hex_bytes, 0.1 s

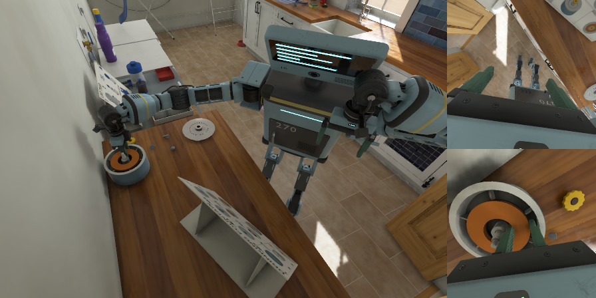R -455 784 712, -1 100 0, -15 0 99, 31. L 355 522 491, 0 100 0, -89 0 45, 110. Base. Camera 868, -1 73 68, 100 1 0

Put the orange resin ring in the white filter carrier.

800800809800800800FFF800800800800800800000800800800
